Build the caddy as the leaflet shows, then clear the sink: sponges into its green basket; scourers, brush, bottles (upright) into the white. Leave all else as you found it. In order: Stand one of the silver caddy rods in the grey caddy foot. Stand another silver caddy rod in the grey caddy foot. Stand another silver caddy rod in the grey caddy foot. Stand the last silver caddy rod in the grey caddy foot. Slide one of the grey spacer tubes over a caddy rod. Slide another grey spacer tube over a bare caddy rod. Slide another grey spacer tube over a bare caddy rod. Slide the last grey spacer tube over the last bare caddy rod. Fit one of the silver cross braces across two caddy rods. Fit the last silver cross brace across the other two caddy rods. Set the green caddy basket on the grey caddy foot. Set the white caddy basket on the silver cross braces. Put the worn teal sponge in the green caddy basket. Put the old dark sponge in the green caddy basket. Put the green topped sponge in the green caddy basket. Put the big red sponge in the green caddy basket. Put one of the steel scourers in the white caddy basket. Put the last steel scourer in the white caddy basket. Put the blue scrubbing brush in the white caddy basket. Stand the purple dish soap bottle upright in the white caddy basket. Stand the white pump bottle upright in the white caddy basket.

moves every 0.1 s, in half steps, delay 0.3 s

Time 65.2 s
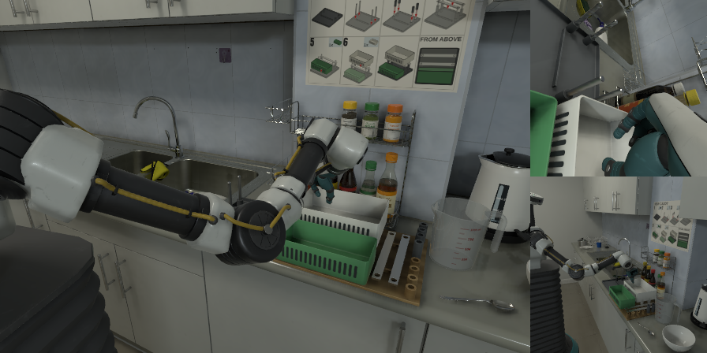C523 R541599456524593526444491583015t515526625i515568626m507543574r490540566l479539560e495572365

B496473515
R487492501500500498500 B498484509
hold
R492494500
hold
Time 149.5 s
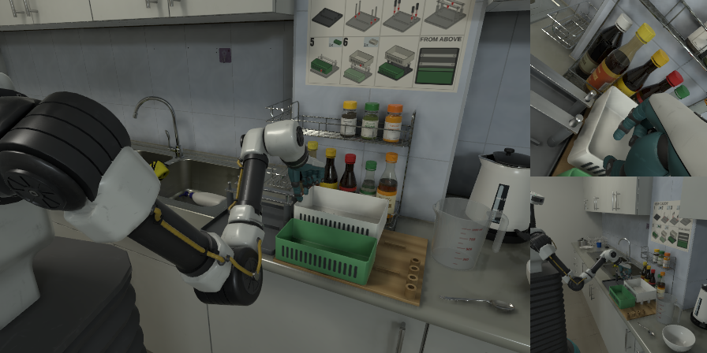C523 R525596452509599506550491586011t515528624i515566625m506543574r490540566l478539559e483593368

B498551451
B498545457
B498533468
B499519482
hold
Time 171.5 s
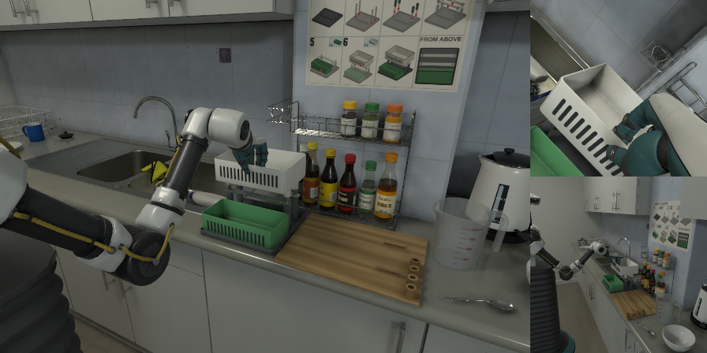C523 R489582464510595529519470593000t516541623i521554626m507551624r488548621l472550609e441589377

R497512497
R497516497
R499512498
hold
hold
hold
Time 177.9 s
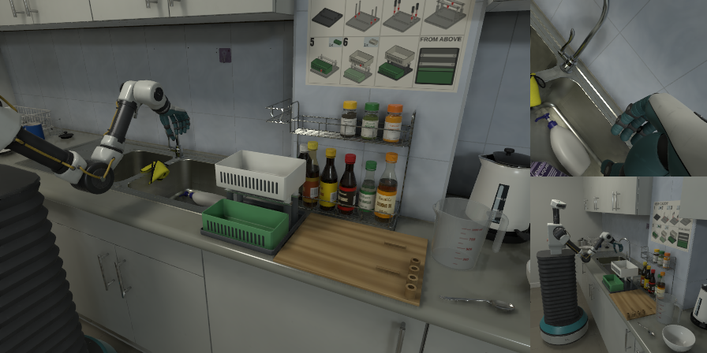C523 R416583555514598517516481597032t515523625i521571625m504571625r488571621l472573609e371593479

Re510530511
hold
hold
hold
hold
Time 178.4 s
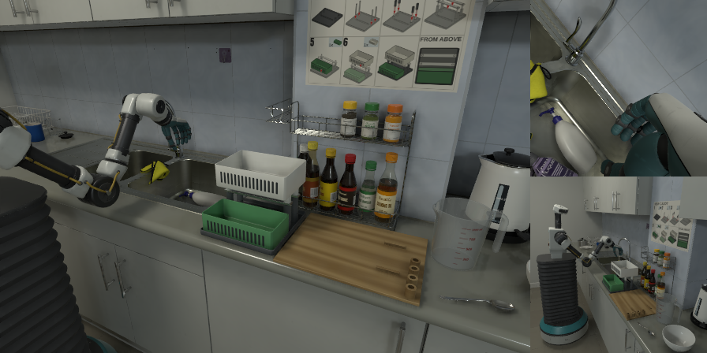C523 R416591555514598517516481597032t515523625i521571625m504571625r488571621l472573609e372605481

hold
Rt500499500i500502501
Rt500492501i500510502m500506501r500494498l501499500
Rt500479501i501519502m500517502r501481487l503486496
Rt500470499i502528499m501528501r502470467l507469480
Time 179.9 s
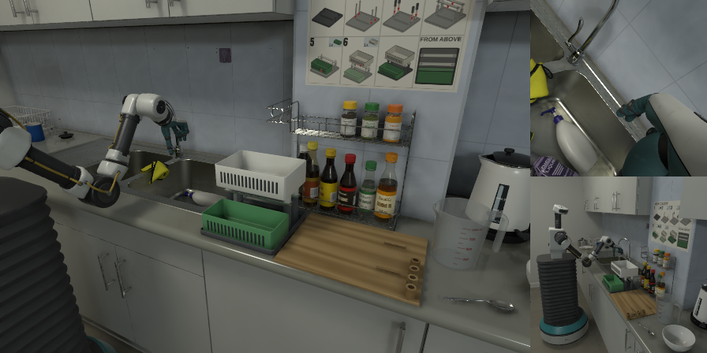C523 R416593554513598516513482597090t515494624i523597626m506600625r490540566l479538561e372605480

R491604486477456509500t500506500i500497500m500497500r500501500l500500499
R491606486478454505500t501519499i500489500m500490499r500500498l500500498
R491608487481454504500t500493499i501501499m500501500r500500501l500500501
R491606487483456502500m500501500
R491608487485456503500i500504500
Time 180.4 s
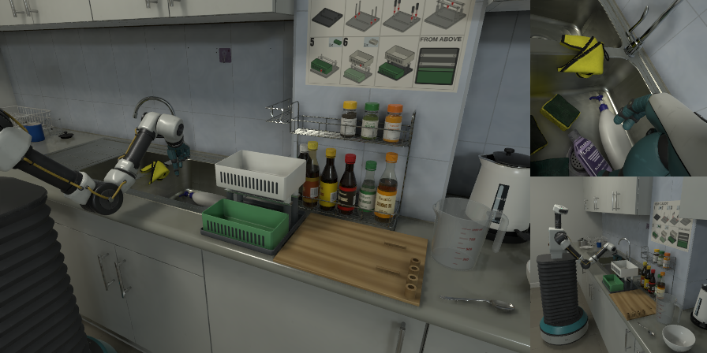C523 R415618551503600502478499598062t515511625i523588626m506588625r490540565l478539559e377607473

R491604486487460501500
R493598486492468498500
R493584488496478499500
R496562493498488500500
R499532498
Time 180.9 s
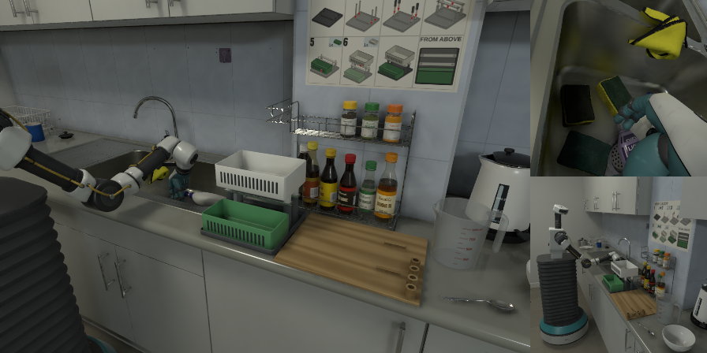C523 R413648547503599488442511581069t515505624i524589626m506589625r490540566l478539559e377606475

R498510500500500498500
hold
R496496499
hold
R498506500500500502500
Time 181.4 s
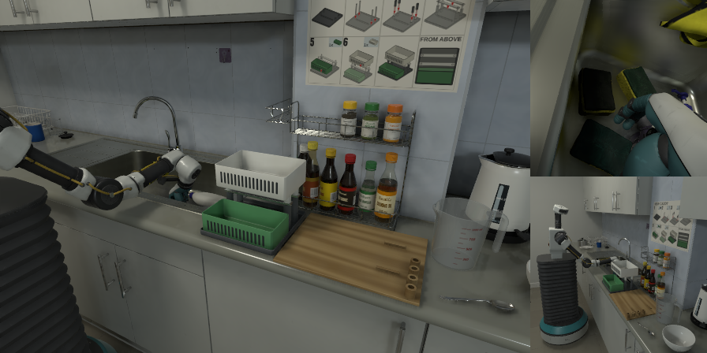C523 R413660546504599487436513576069t515505624i523589626m506589625r490540566l478539559e376605477

R500522498501500506500
R500532498501498506500
R500536500
R498526500
R496510499500500500500
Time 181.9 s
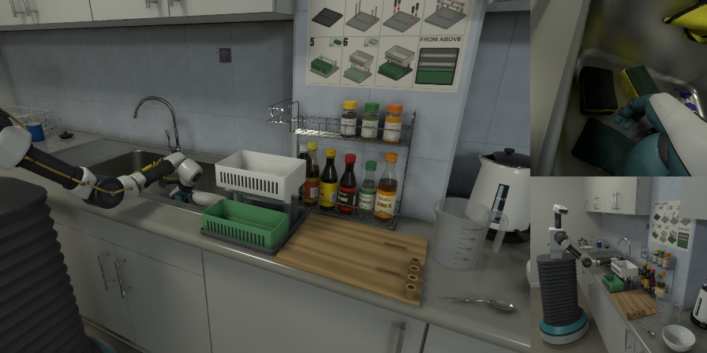C523 R413664545502599487436511576069t515505624i523589626m506589625r490540566l478539559e377604478

hold
hold
hold
hold
hold
R500496500
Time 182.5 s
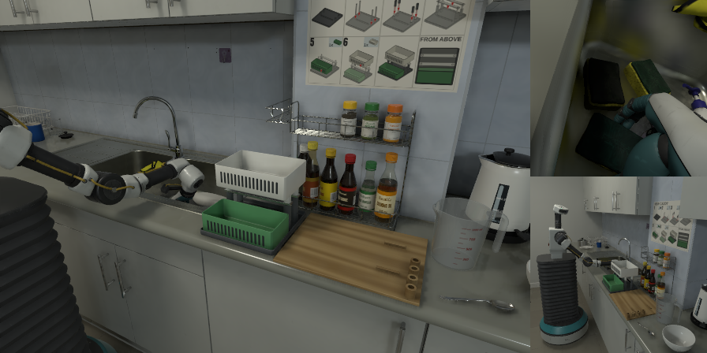C523 R413669546501599487435511575069t515505624i523589626m506589625r490540566l478539559e378602480

hold
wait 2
Rt500512500i500489500m500488500
hold
Rt500511500i500490500m500488500
Rt500510500i500488500m500488500
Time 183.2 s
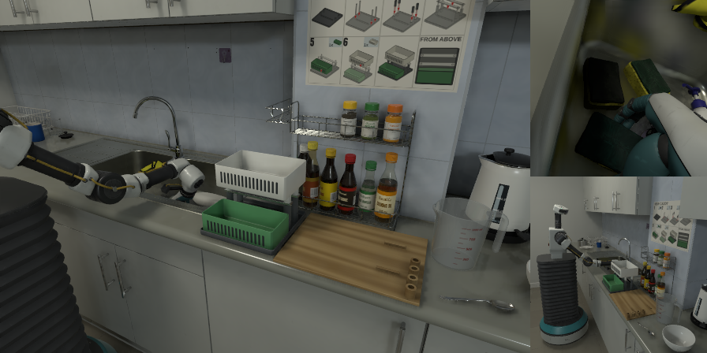C523 R413669546501599487435511575068t515505624i523588626m506588625r490540566l478539559e378602480

Rt499510500i500488500m500489500
Rt500510500i500493500m500494500
Rt500501499i500497499m500498499
Rt500507498i500493498m500494498l501500499
Rt501512497i499490498m500491497r500500497l501500497
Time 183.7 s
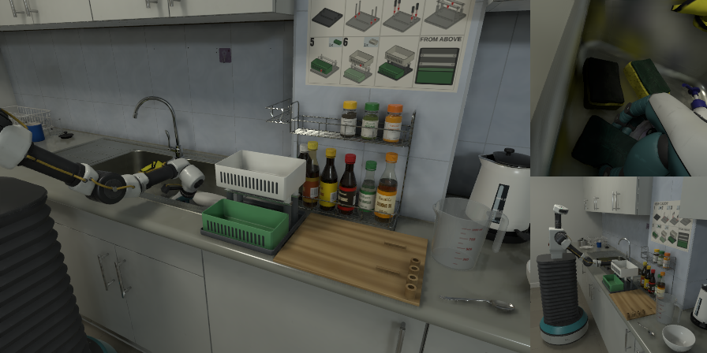C523 R413669546501599487435511575039t515517625i524571626m506571626r490540566l478539559e378602480

Rt501517497i499490498m500491497
R497482497r500500497
R497456497r500500497l501501497
R503434497500510500500i499495499m499495499
R511424497498524500500i499494499r500500497
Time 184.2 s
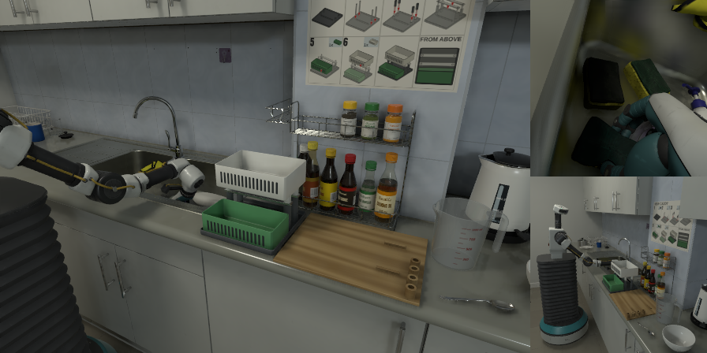C523 R413669546501599487435511575028t515522624i523565625m507566624r490540563l479539557e378602480

R522424493496540499500t501510498m500494499r500500497l500500498
R531426491499554498500t501511498i500494499l500500498
R539426483499562496500m500494499r500501497l500500498
R543424475502562492500i500494499l500501498
R547422468503562488500
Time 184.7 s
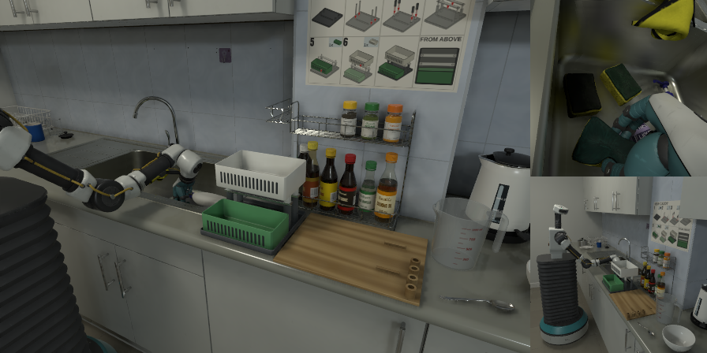C523 R417651545498599486453512588024t515525624i523563625m506564624r490540559l479540553e378606474

R551422461505562487500t500509499r499501499
R556424456507562489500t500507499i499496499m500496499l500501500
R556428454509560490500t500505499m500497499r499502500
R549438458508552494500t500505499r500501501l500500501
R536454470507538498500t500504499i500497499m500497499r500500503l501499502
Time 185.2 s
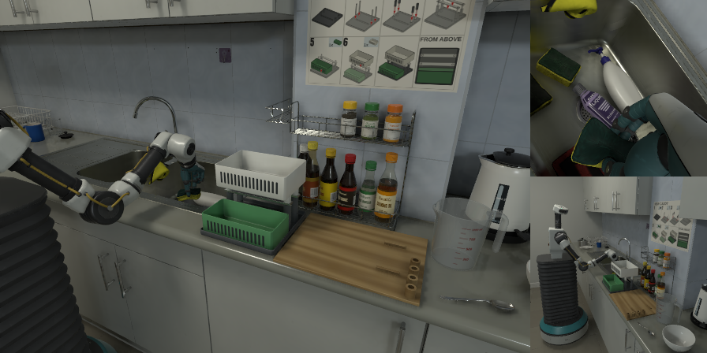C523 R430631537500600490510510599023t515525624i524562625m506563625r490541557l479541551e382610462

R521472482504522499500i500498500r500499503l501499503
Rt500505500m500498500r500499504l501499503
Rr500499503l500499503
R498496500t501505499r500499503l500499503
R498496500t501506499
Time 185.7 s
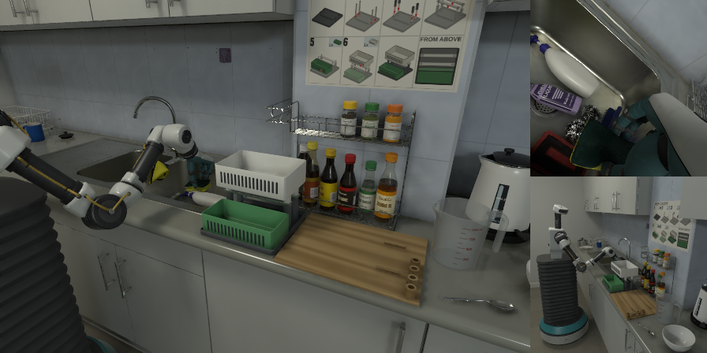C523 R440620529501600496545503589027t515521624i524563626m507564625r490541559l479540554e388609453

Rr500500502 B500501495
Rl500500501 B499502482
B499504467
Rr500500501 B499505462
R496496499500502500500l501500501 B499504470
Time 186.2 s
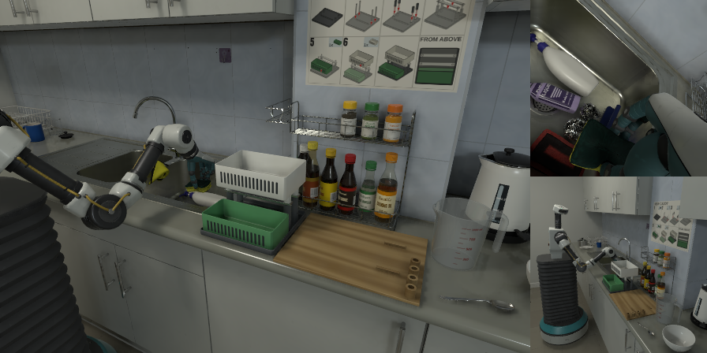C523 R441620527501600496546503589029t515520625i524564626m507565626r490541563l479539557e388609453

B500502486
hold
hold
hold
hold
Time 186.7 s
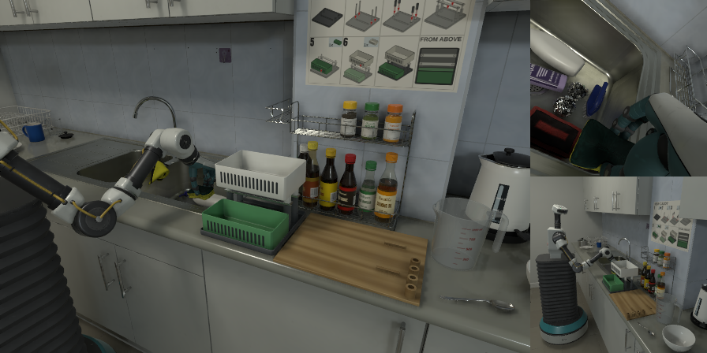C523 R446620514501600496555503584029t515520625i524564626m507565626r490541565l479539558e386609444

R495494495500502498500
R487494476497512495500
R478494454494526490500
R471488425493540486500
R469478400494550484500
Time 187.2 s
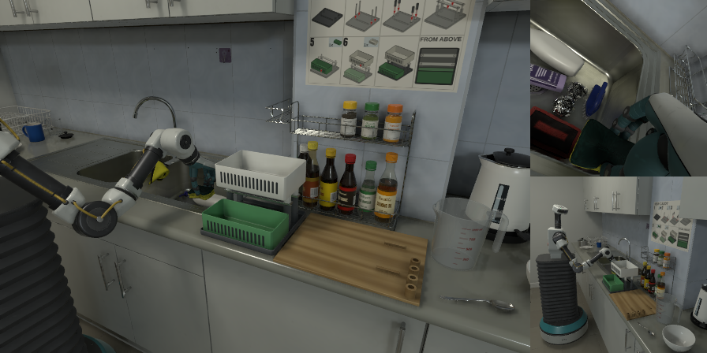C523 R446620513501600495556503583029t515520625i524564626m507565626r490541565l479539558e386609444

R470468386496556483500
R476462385498560483500
R491458393502560484500
R507456403504560484500
R533456415506560485500
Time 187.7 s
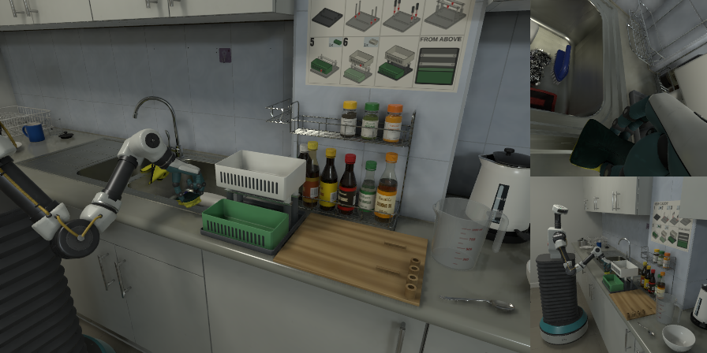C523 R439615489512599489585496553029t515520625i524564626m507565626r490541565l479539558e380615429

R560460432508560485500
R589468447511558490500
R603478463514552495500
R609490475516546500500
R603504484518538502500
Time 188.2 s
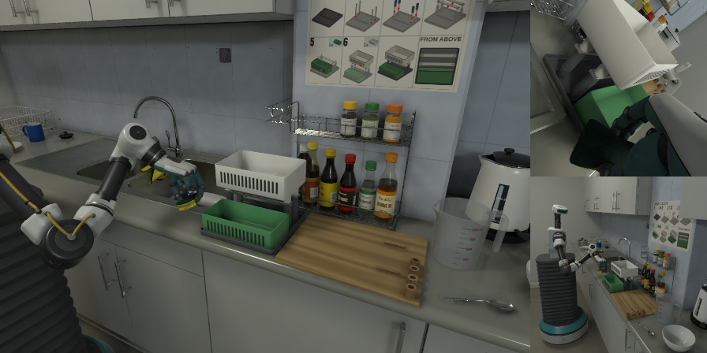C523 R448605467518597487598482500029t515520625i524564626m507565626r490541565l479539558e388606410

R580522494516526504500
R555536501512516503500
R530544503506508499500
R512546501
R502546499
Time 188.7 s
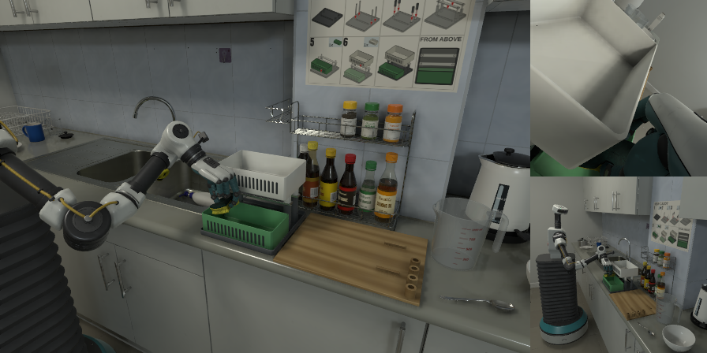C523 R474607462512599496592487464029t515520625i524564626m507565626r490541565l479539558e398597416

R500538498
R500520500
R498506501
hold
hold
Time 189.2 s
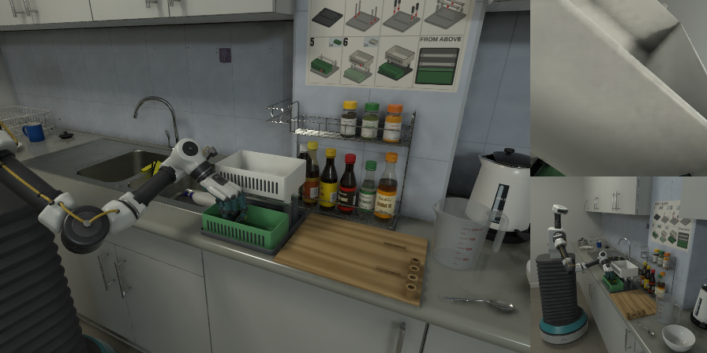C523 R478619462513599497592487462029t515520625i524564626m507565626r490541565l479539558e395601418

Ri500497499
Rt500503500i500502500m500502500r500500501
Rt500496500i500512500m500511500l500500501
Rt500493499i500517499m500516499
Rt500493499i500515499m499514499
Rt500495499i500510498m499510498
Rt500498500i500503500m500503500
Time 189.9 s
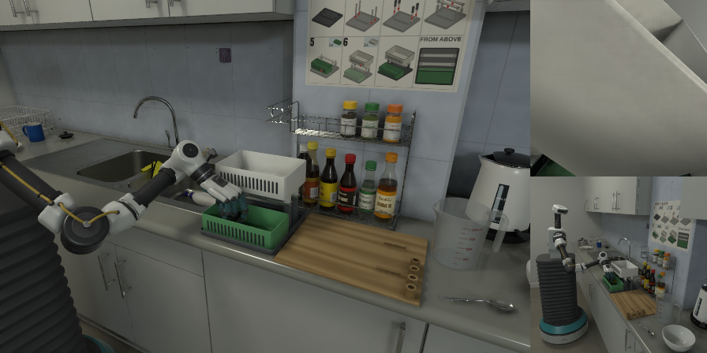C523 R478619462513599497592487462036t515518625i524568626m507569627r490541565l479539559e394602418

hold
R496492499
R493472494m500499500
R490452491
R484434490500498500500
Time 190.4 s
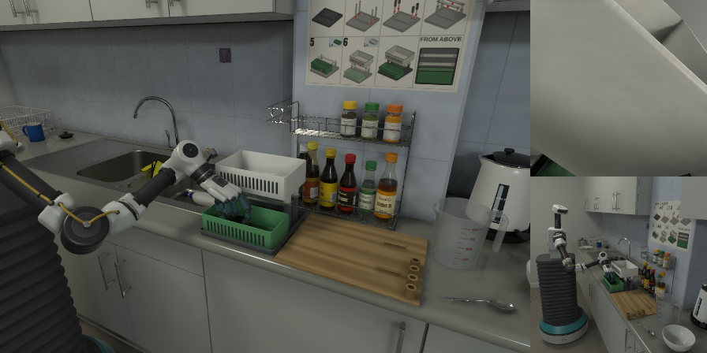C523 R478619462513599497592487462058t515511624i524583625m506584625r490541566l479539559e394602418

R477426492500494500500
R454432503496486501500
R432450519494478501500
R435470523493478502500
R453486517497484503500
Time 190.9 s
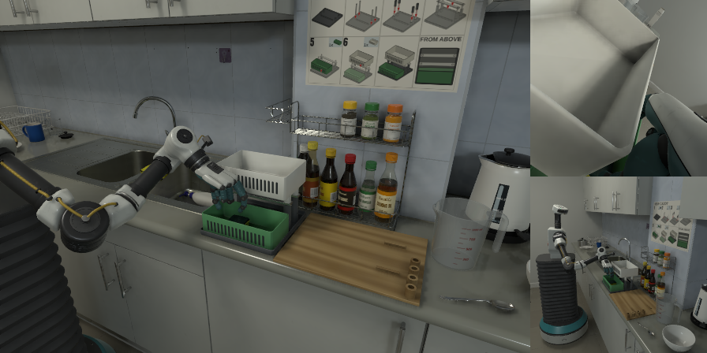C523 R475607460514599497592486464057t515511624i524583626m506583625r490541566l479539559e399595412

R475496510
R491498504
R497498503500498502500
hold
hold
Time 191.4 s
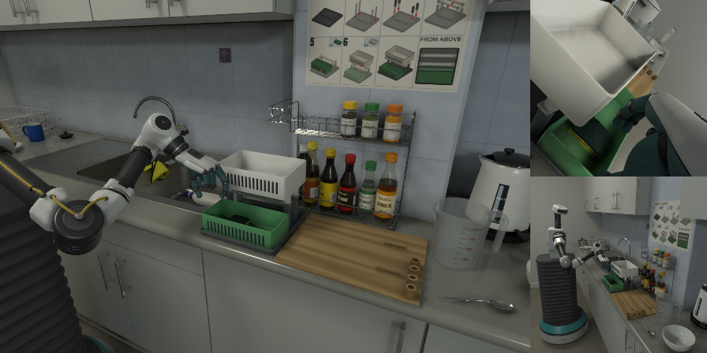C523 R462600464513599496597486478057t515511624i524583626m506583625r490541566l479539559e399593407

hold
hold
hold
R497496503
hold
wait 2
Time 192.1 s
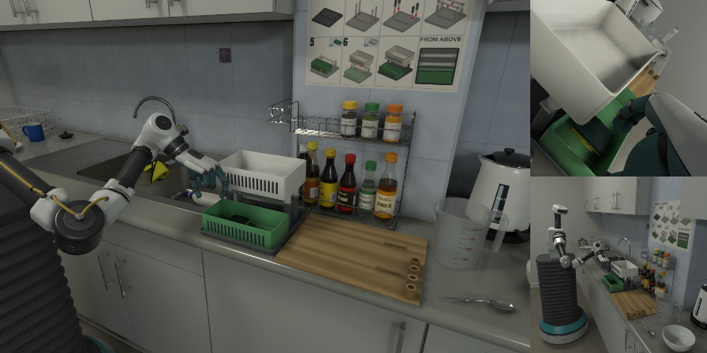C523 R462600464512599495597487479057t515511624i524583626m506583625r490541566l479539559e399593408

R472496512503494497500t500488500i500512500m500512500
R444494528505488495500t500481500i500519500m500519500
R414490539506478493500
R396490547506468493500
R391492550503458495500
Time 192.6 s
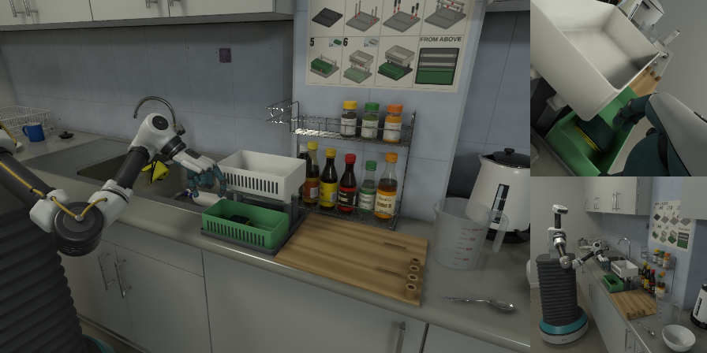C523 R458600466514599497597486482069t514505625i524589626m506589626r490541566l479539559e398594407

R401496552497450495500
R429504557486444497500
R456512562478440497500
R481522561474442498500
R495530563471442499500
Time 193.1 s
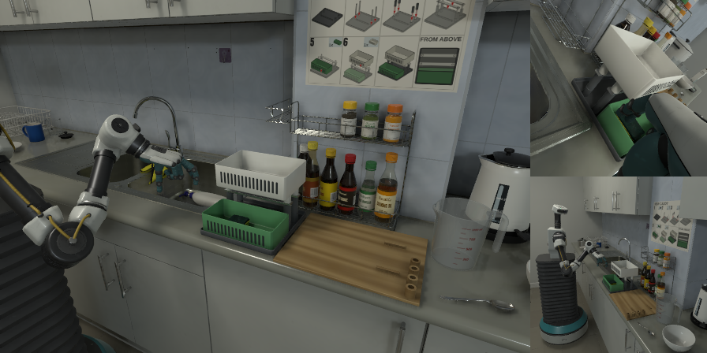C523 R433599478519598504597481517095t515492624i524602625m506602625r490541566l479539559e385610415

R504534567469444499500
R508536568469444499500
R507540572469442499500
R505540571471444499500
R504542571473444500500
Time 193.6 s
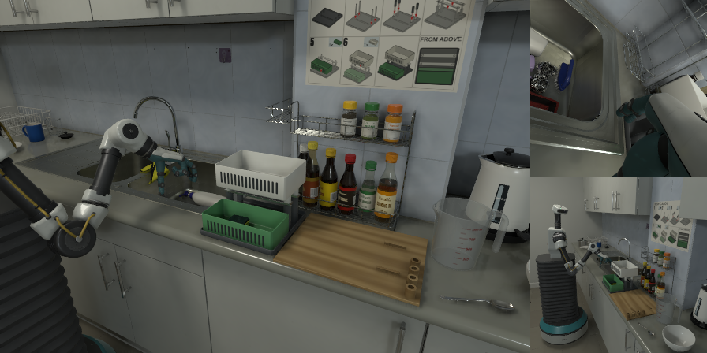C523 R431607495521597489573492568095t515492624i524602625m506602625r490541566l479539559e374618436

R501542572477440501500
R495544573479440503500
R489544573479440503500
R482544574481438504500
R476544574485438505500
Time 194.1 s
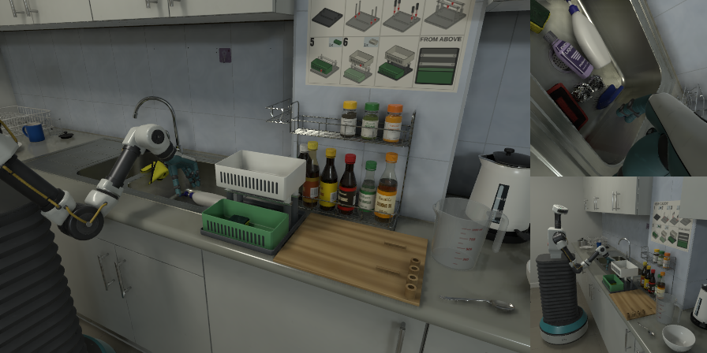C523 R433619514530593478528514595095t515492624i524602625m506602625r490541566l479539559e370616454

R467544570488438507500
R459544566487438509500
R453542561489438510500
R445542559491438512500
R436540552492438515500
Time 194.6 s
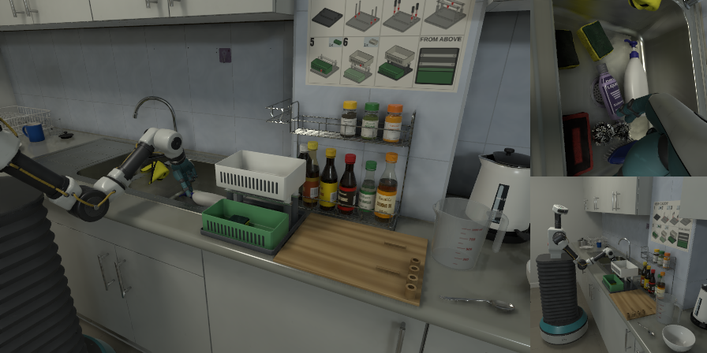C523 R427632533536591482472529591095t515492624i524602625m506602625r490541566l479539559e368610470

R428538544494440517500
R419538536495440521500
R415536527494442523500
R410536515494444525500
R410536505493450527500
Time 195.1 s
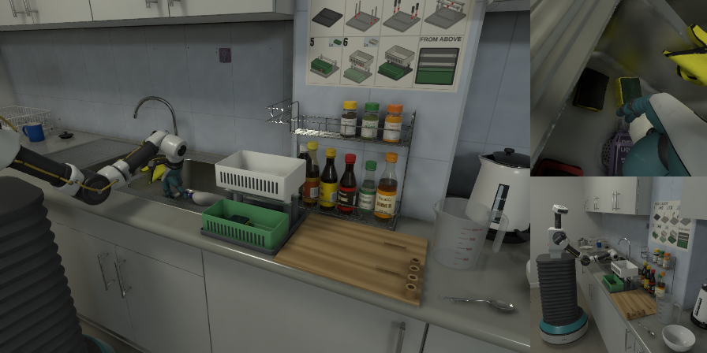C523 R411644548530595494423528558095t515492624i524602625m506602625r490541566l479539559e365602482

R436540501495468519500
R469538499498486510500
R488524497
hold
hold
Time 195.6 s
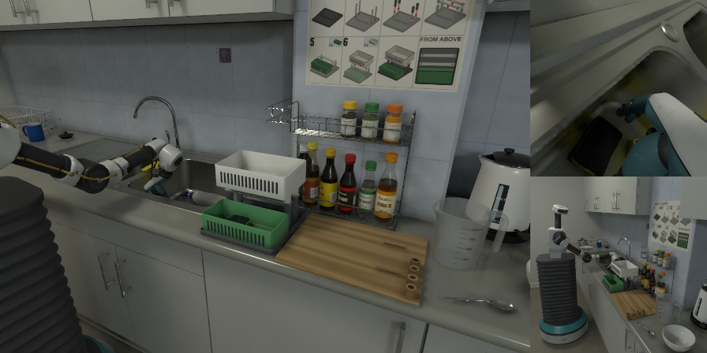C523 R390656551512599497403513520095t515492624i524602625m506602625r490541566l479539559e362596490

hold
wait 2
R499498498
hold
R499496498
hold
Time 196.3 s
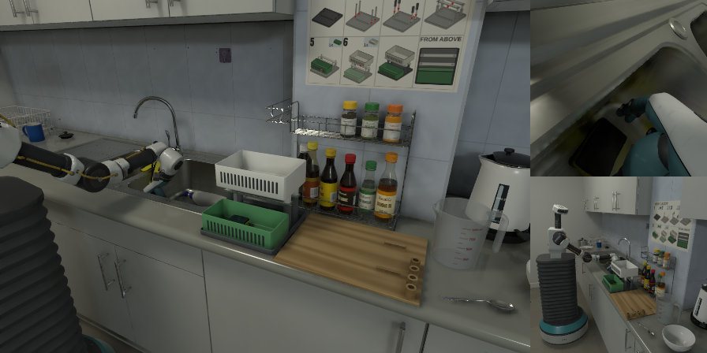C523 R390658551511599497402511519095t515492624i524602625m506602625r490541566l479539559e362596490

hold
hold
R495510497498498500500
R491524496496498499500
R491532496496498501500
R495532497
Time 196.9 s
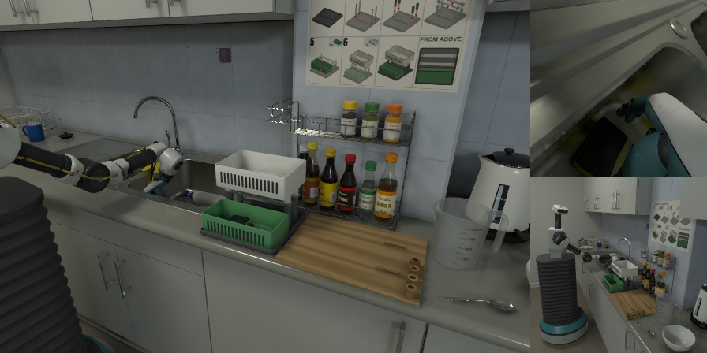C523 R390658551511599497403511519095t515492624i524602625m506602625r490541566l479539559e362596490

R498530500
R498524500
R496512499
hold
R496496499500500498500
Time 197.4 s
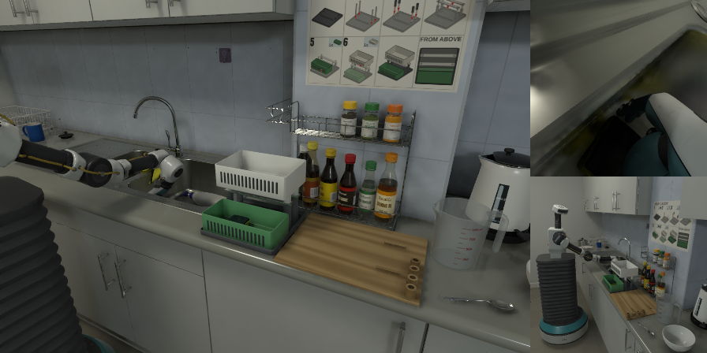C523 R389667550511599495402511517095t515492624i524602625m506602625r490541566l479539559e364592492

hold
hold
hold
hold
hold
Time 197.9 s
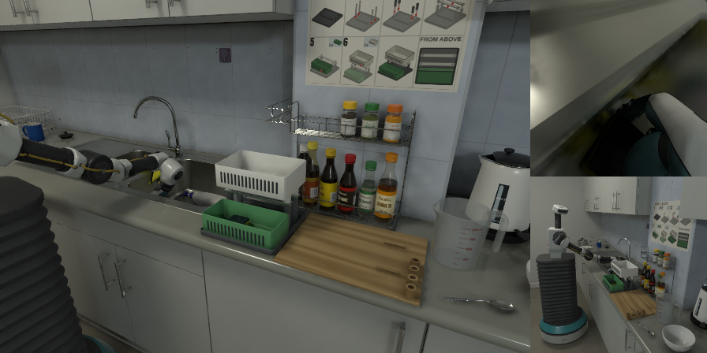C523 R389669550511599495402512517095t515492624i524602625m506602625r490541566l479539559e364591493

hold
R497496497
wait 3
Rt500512500i500488500m500488500
hold
Rt500510500i500490500m500488500
Rt500510500i500490500m500488500
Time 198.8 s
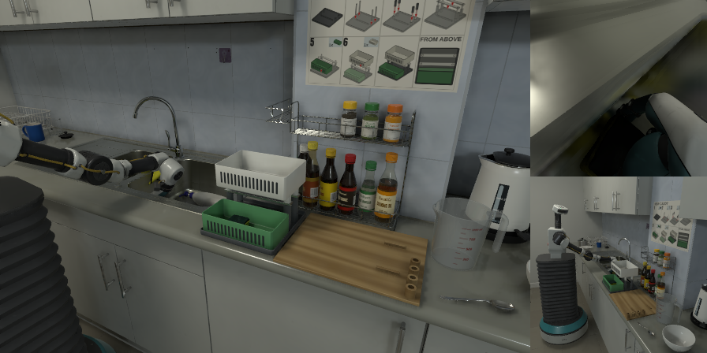C523 R389669550511599495402512517094t515492624i524601626m506601625r490541566l479539559e364591493

Rt500502500i499500500m500499500
Rt501507501i499498500m500498500l500500499
Rt501513500i499496500m500496499r500500497l500500497
Rt501516500i500492500m500493499l501500497
R498486500r500500497
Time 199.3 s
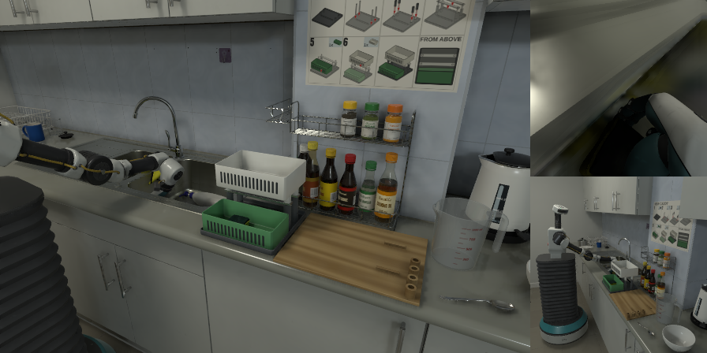C523 R389669550511599495402512517071t515502624i524589626m506588626r490541566l479539559e364591493

R498468500t500512499i500493500m500493499r500500497l501501498
R498446500t500512499i500493500m500493499l500500498
R499428498t500512499i500493500m500492500r500500497l500500498
R514412501503506497500t501512498i500493499m500492499r500500497l500500498
R535400506507512496500t501512498i499492499m499492499l500501498
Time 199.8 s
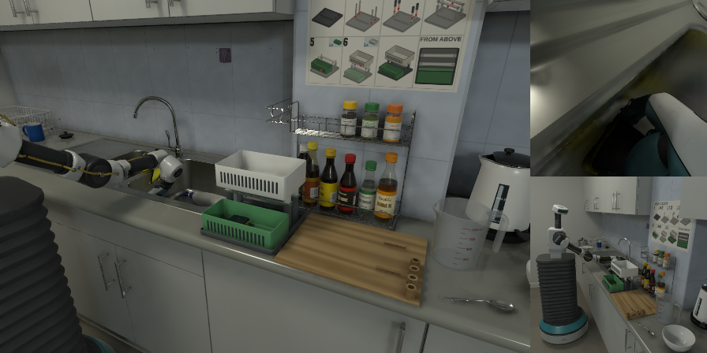C523 R389665550511599495402512517057t515512625i524584626m507584625r490541561l479540556e363593492

R562398509512520495500t500509499r500501497l500501498
R583408504516526494500t500506500i500495500m500494500l500501498
R597424490520530494500t500504500i500497500m500496500r500501499l500501499
R603436475523532497500t500503500i500498500r500501501l500500501
R601446454527532500500t500503500r500500502l501500502
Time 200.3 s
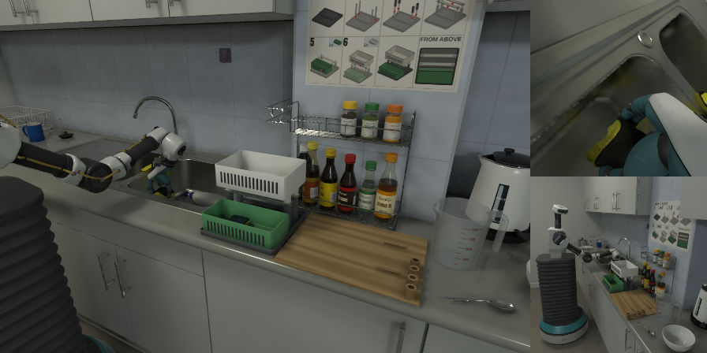C523 R399641552515599501405514529047t516517624i523578625m506579625r490541558l479540552e365596489

R594456436524526502500t500503500i500499500m500497500r500500503l501499503
R581462419522520501500t500503500m500498500r500499503l501499503
R568466407518514500500r500499503l500499503
R546472402513506499500r500499503
R529474396509498498500i500499500l500500502
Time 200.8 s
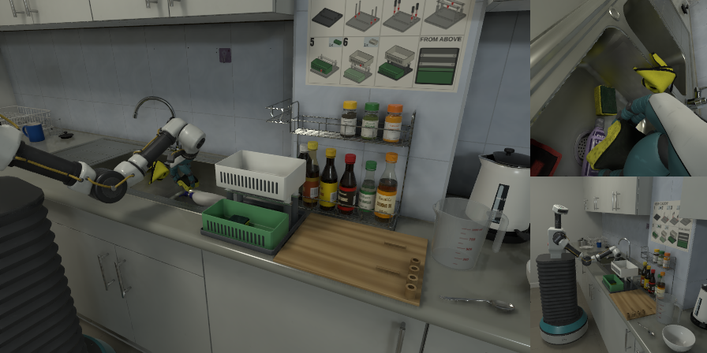C523 R426626542518597517417505555051t515513625i523579625m506579625r490541560l479540554e382598474

R512474392503490497500t500504500r500500502
R500474389497484495500
R491476391491480496500l500500501
R485478390487476495500
R492474389483472492500t500507500i500497500
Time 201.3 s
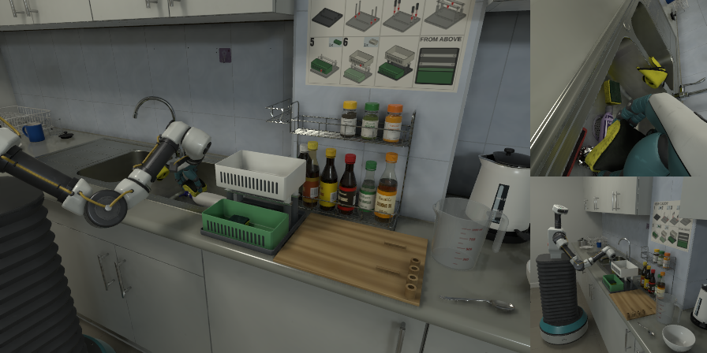C523 R436619514520594526417503556053t515511625i524580625m506579626r490540563l479540557e396600441

R506470390480468489500
R529462396479470485500t500508499m500496499r500500499l500500499
R556456404483476484500r500500498l500500498
R577452418490486483500
R591448431494492482500t500506500m500497500
